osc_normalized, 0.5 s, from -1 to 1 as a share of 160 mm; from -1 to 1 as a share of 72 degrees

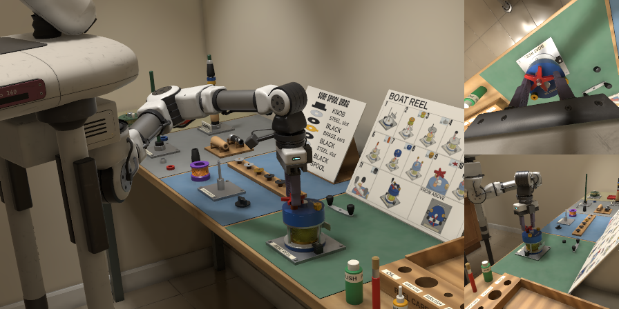R 620 -166 132, 0 0 -100, 54 84 0, 47. Camera -443 -1269 744, 60 74 -31, 76 -65 -8

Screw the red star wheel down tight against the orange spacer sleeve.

[0.007, -0.011, -0.001, 0.000, 0.000, -0.375, 0.33]
